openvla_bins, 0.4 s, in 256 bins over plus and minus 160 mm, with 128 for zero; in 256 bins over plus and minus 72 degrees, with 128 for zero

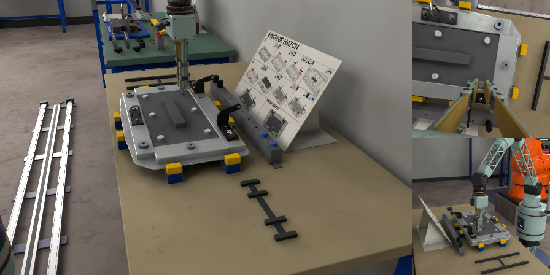R -85 -204 1310, 1 87 48, -28 -46 84, 18. Camera 558, 0 -88 -48

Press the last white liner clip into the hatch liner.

128 138 133 128 128 128 12
